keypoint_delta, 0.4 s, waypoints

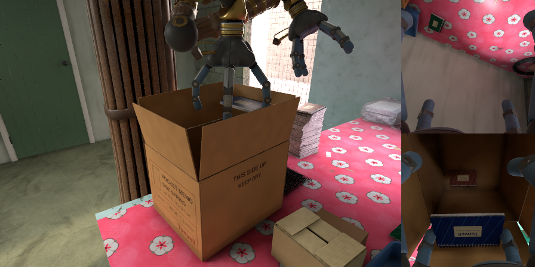R 73 194 653, -2 100 -1, 15 1 99, 173, tips 0 -97 180, 86 0 180, 4 96 179, -97 -4 179. L 421 110 868, 41 83 -38, -19 48 86, 195, tips 0 110 179, 110 0 179, 0 -110 179, -110 0 179. Camera 545, -1 39 92, 100 4 0

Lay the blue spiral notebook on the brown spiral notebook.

R497663499505500516500499485i500500500m495494502r506504502 L499500500501499499500499499
